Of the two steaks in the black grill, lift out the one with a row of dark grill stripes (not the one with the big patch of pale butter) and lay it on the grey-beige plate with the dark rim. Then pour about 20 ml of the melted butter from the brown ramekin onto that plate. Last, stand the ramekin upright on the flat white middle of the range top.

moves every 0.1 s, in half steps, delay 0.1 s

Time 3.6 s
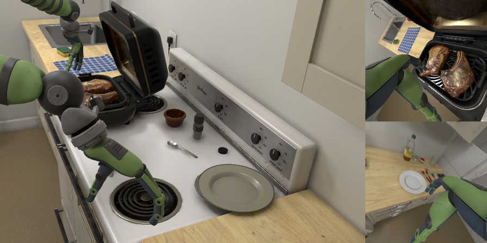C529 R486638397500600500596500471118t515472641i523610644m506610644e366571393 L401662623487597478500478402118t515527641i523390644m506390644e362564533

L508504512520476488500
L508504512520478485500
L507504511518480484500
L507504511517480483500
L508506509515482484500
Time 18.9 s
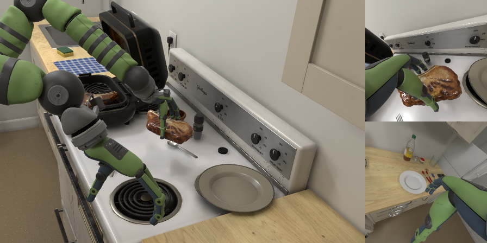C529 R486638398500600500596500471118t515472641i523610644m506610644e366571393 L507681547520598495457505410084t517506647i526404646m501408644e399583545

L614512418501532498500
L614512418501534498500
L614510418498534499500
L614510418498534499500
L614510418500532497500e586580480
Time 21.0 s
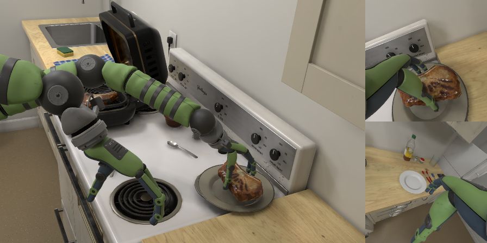C529 R486638398500600500596500471118t515472641i523610644m506610644e366570393 L562701510516598485418504443084t517506647i526404646m501408644e441626532

L514522501
L507518501
L501516498
L498508499501500498500
hold
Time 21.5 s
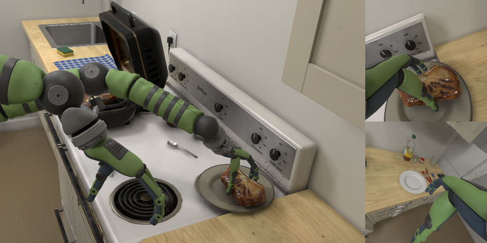C529 R486638398500600500596500471118t515472641i523610644m506610644e365570393 L564707510516598485418504443084t517506647i526404646m501409644e443631531

hold
hold
Lt498502500i500490499m499490500
Li499489498
Lt499502500i499489498m498490500
L498502499t500502500i500493499m499489500
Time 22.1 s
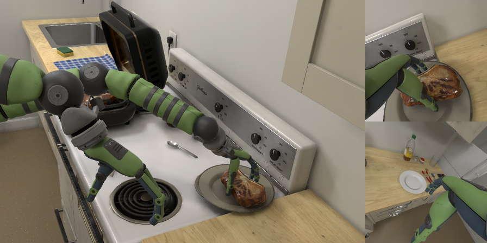C529 R486638397500600500596500471118t515472641i523610644m506610644e366570393 L564706510516598485418505443096t515507647i525393645m500399644e443630530

Lt500504499i500494499m502489499
L497500497t499508498i499494499m505490499
Lt498512497m505493500
L496496499t499511496i499498499
Lt499511496i499500499m502499500
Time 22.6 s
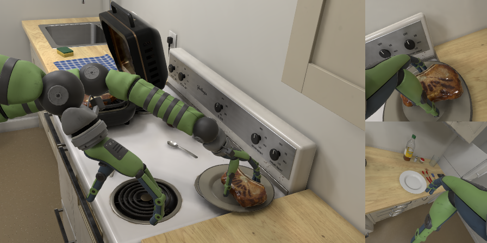C529 R486638398500600500596500471118t515472641i523610644m506610644e366570393 L564707510516598485418505443118t514518644i524386643m505385644e443631530

Lt499511496
Lt499507498
Lt499504499
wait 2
L497478497
L497458497
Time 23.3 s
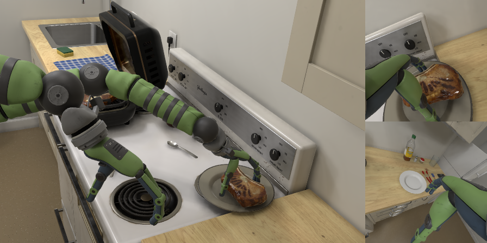C529 R486638398500600500596500471118t515472641i523610644m506610644e366570393 L564707510516598485418505443118t512529640i524386643m506385644e443631530

L497424497
L496402502
L490390512502500501500e482462506
L477394528504500501500
L459414557510500503500
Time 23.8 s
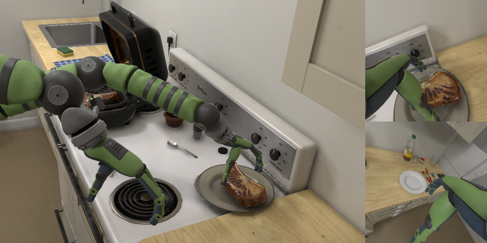C529 R486638397500600500596500471118t515472641i523610644m506610644e366570393 L564691511516598486418505443118t512529640i524386643m506385644e440623531

L441440581516500503500
L429466599519500505500
L423484610521500506500
L422494612521500506500e442452556
L420498613522500505500e441454553
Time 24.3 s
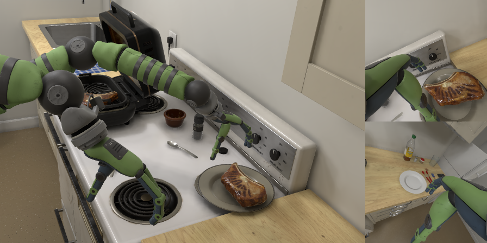C529 R486638398500600500596500471118t515472641i523610644m506610644e366571393 L552682529513599497418509444118t512529640i524386643m506385644e429610541

L420498613522500505500
L420496613522500505500
L420496613521500506500
L420498613521500506500
L420498613521500506500
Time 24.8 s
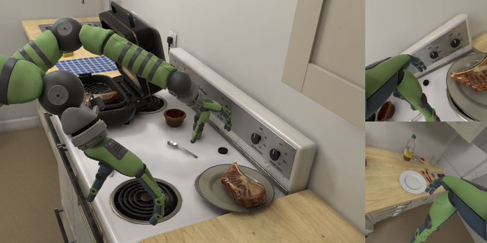C529 R486638398500600500596500471118t515472641i523610644m506610644e366570393 L536682553510599512417515446118t512529640i524386643m506385644e416600550

L420498613522500505500e447470527
L422498614522498505500
L422498614522498505500
L422498614522498505500
L420498613522500505500
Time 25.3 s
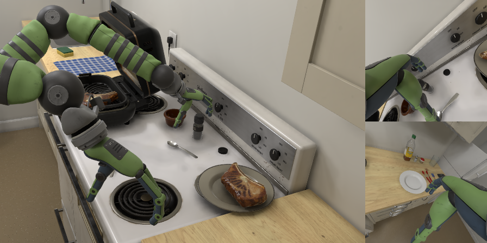C529 R486638398500600500596500471118t515472641i523610644m506610644e366571393 L520682578506596526417520448118t512529640i524386643m506385644e405593554

L420498613521500506500
L420500613521500506500
L426508613519500505500
L434520612519500505500
L455544605515500504500e496528536
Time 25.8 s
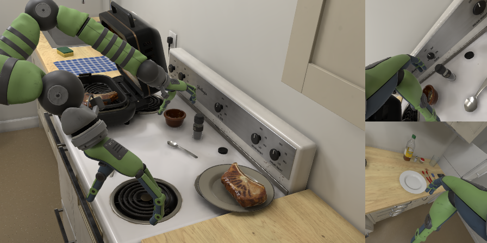C529 R486638397500600500596500471118t515472641i523610644m506610644e366571393 L505683602503592540416524451118t512529640i524386643m506385644e397590556

L479564592
L496568569504500501500
L503554547
L504530524
L500512510
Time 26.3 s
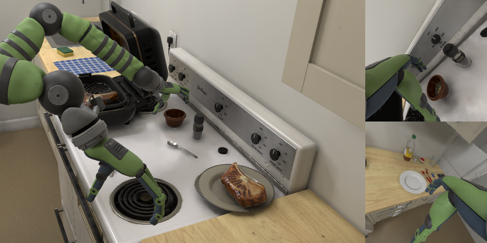C529 R486638398500600500596500471118t515472641i523610644m506610644e366571393 L502694618501589545416525452118t512529640i524386643m506385644e400598563

L499502502
hold
hold
hold
L502506504501498498500
L507518514
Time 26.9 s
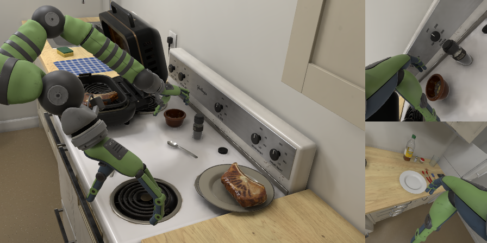C529 R486638398500600500596500471118t515472641i523610644m506610644e366571393 L502695619501589545416525452118t512529640i524386643m506385644e400599563

L514536524
L517546532
L516550531
L511544527
L505538522
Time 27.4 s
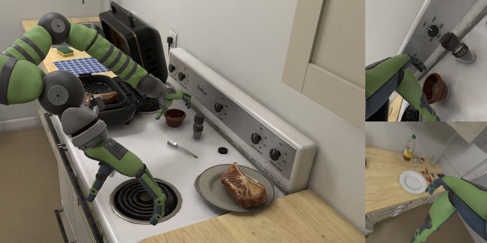C529 R486638398500600500596500471118t515472641i523610644m506610644e366571393 L505704625501589545416525452118t512529640i524386643m506385644e405607567

L500536518
L499534517
L497530516
L498518512
hold
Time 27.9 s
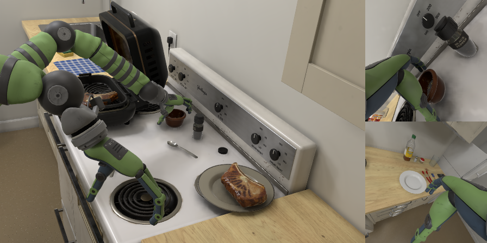C529 R486638398500600500596500471118t515472641i523610644m506610644e366570393 L506711629501589545416526452118t512529640i524386643m506385644e407613570

hold
hold
Lt500498500i500508501m500509500
Lt501495502i501513503m501513501
Lt501497501i504513502m501513501
Lt500498501i504512502m503508502
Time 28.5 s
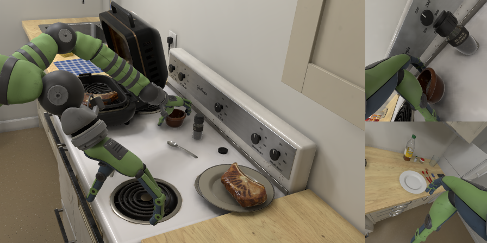C529 R486638398500600500596500471118t515472641i523610644m506610644e366571393 L506712629501589545416526452115t513526641i524396645m506396645e407613570

Lt501495502i504513501m500512500
Lt502486505i500513501m498512500
Lt502481505i498512500m496512499
Lt502480505i496512500m497512499
Lt502480504i496512499m497512498
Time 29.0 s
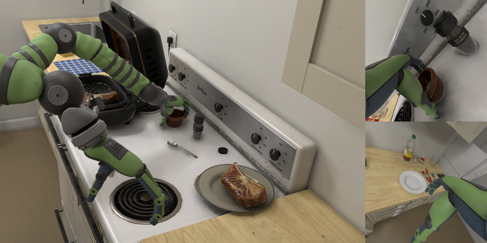C529 R486638398500600500596500471118t515472641i523610644m506610644e366571393 L506712629501589545416526452088t515514645i527412646m505409645e407613570

Lt502483503i497512499m498512498
hold
Lt500485504i500510500m500511499
Li500512500
Lt499485505
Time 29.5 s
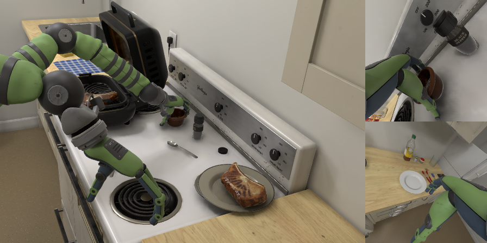C529 R486638398500600500596500471118t515472641i523610644m506610644e366571393 L506712629501589545416526452095t516517644i525408645m502407646e407613570

hold
L497494497
L498484490
L496472479
L496462463
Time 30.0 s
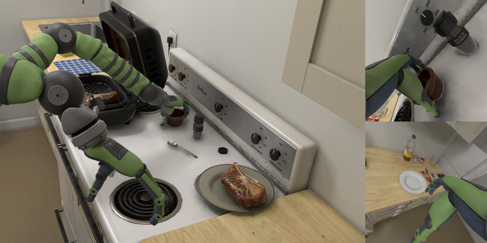C529 R486638398500600500596500471118t515472641i523610644m506610644e366571393 L506712629501589545416526452091t515516645i526410646m502408646e407612569

L491458451
L480456432
L470456416
L463458400
L459460392500502500500
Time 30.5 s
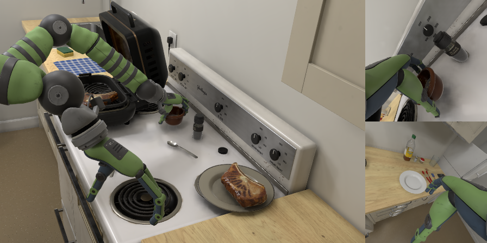C529 R486638398500600500596500471118t515472641i523610644m506610644e366570393 L503704617502589546416526452091t515516645i526410646m502408646e403602564

L466464387500506500500
L476466384502512501500
L496470375500520503500
L513474371500530503500e493474477
L532482369499538504500
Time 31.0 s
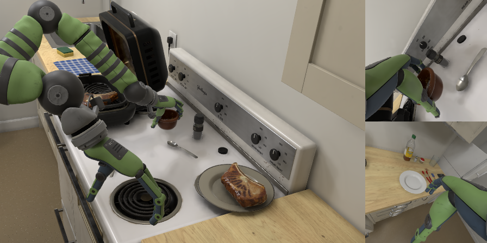C529 R486638398500600500596500471118t515472641i523610644m506610644e366571393 L499697594505589546413526458091t515516645i526410646m501408646e399591557

L545486372497544503500
L553490373499546504500
L556490375499548502500
L556490375500550503500
L557490376499550502500
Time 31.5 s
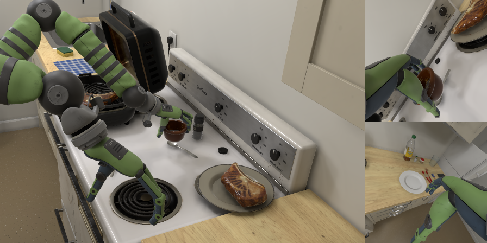C529 R486638398500600500596500471118t515472641i523610644m506610644e366571393 L509695567516589542404523487091t515516645i526410646m502408646e401591555

L557490376499550502500
L557490376499548502500
L557488376497548503500
L559488375497546503500
L559488375491544505500
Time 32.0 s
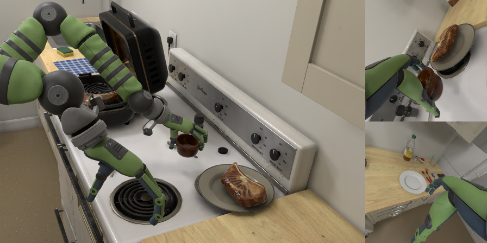C529 R486638398500600500596500471118t515472641i523610644m506610644e366570393 L522694542527590534404521521091t515516645i526410646m501408646e408594551

L556488378486540507500
L545488400485530506500
L534490424486522504500
L523492447487514503500
L518494456489512504500e530484426
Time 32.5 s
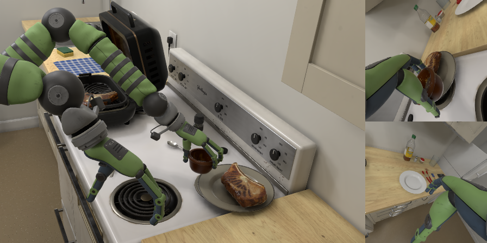C529 R486638397500600500596500471118t515472641i523610644m506610644e366570393 L532693520530593520411520541091t515516645i526410646m501408646e416594542

L520494457489510504500e533476400
L522490454489510504500e536474377
L529486439483512505500e540488375
L533486429481516508500e543506391
L532488433484516507500
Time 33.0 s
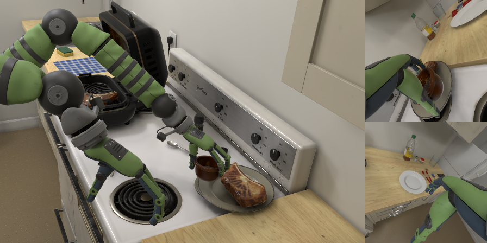C529 R486638397500600500596500471118t515472641i523610644m506610644e366570393 L538693510528596508414521546091t515516645i526410646m501408646e423591521

L523492447489512507500
L511494470495506503500
hold
hold
hold
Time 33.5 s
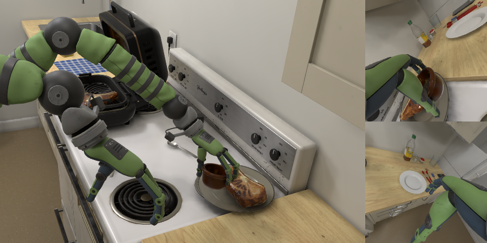C529 R486638398500600500596500471118t515472641i523610644m506610644e366570393 L542692501525597500416521550091t515516645i526410646m501408646e427593514

L498496499497500500500
L498496499493500502500
L500496497486502507500
L498496499481502510500
L498496499475502515500
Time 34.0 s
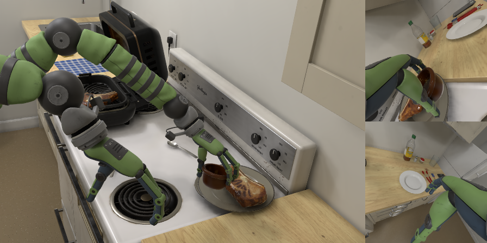C529 R486638397500600500596500471118t515472641i523610644m506610644e366570393 L542692501523597496416522550091t515516645i526410646m501408646e428595514

L498496499470500517500
L498498499468500517500
L498498499468500517500
L499500502469500516500
L500498503469500516500
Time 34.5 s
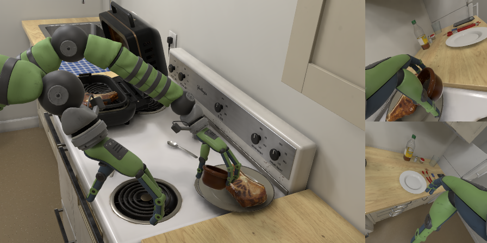C529 R486638398500600500596500471118t515472641i523610644m506610644e366570393 L542692499511596476414522546091t515516645i526410646m501409646e432600516

L501498506469498516500
L500498503468500517500
L501500506468500517500
L499500504473500514500
L501500506478500511500
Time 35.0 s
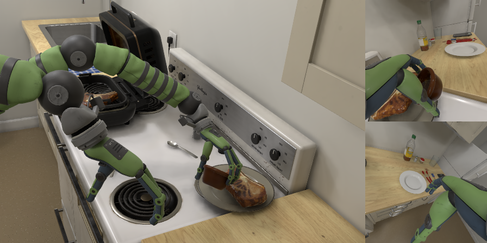C529 R486638398500600500596500471118t515472641i523610644m506610644e366570393 L542692499500589455411521541091t515516645i526410646m501409646e437609520

L500498503482500509500
L500498503482500509500
L500500503484500507500
L499500504484500507500
L499500504484500507500
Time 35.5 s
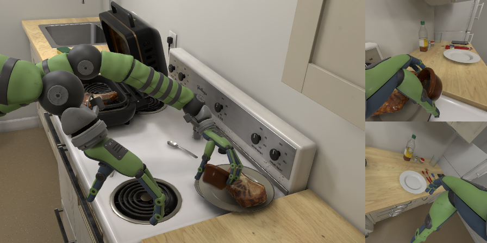C529 R486638398500600500596500471118t515472641i523610644m506610644e366570393 L542692500494582444410520538091t515516645i526410646m501409646e439615523

L501500506485500509500
L501498506484500507500
L500500503484500507500
L499500504482498509500
L499500504484500510500
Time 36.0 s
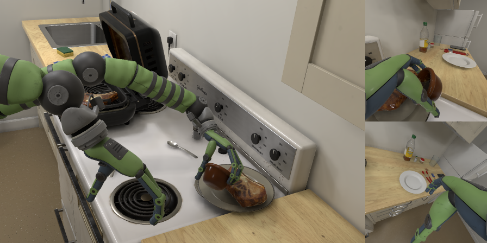C529 R486638398500600500596500471118t515472641i523610644m506610644e366570393 L542693500490575435409519536090t515515645i526410646m501409646e441622526

L501500506484500510500
L501498506485500509500
L501500506484500507500
L501498506484500507500
L499500504486500507500
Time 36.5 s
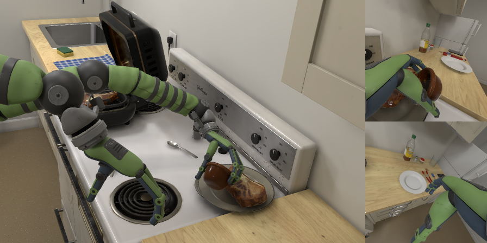C529 R486638398500600500596500471118t515472641i523610644m506610644e366570393 L543693501485566427407517534090t515515645i526410646m501410646e443629528

L500500503489500504500
L500498500493500502500
L497498500
hold
hold
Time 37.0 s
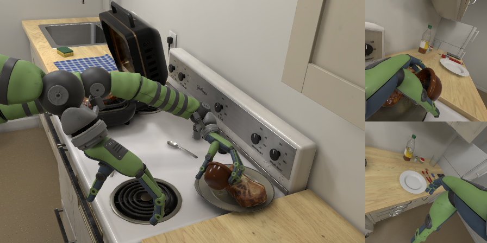C529 R486638398500600500596500471118t515472641i523610644m506610644e366570393 L543693502483561423407516533090t515515645i526410646m501410646e444633529

hold
hold
hold
hold
hold
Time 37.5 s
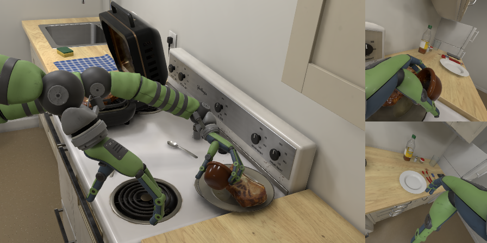C529 R486638398500600500596500471118t515472641i523610644m506610644e366570393 L543693502483561423407516533090t515515645i526410646m501410646e444633529

hold
hold
hold
hold
L497496497503500500500
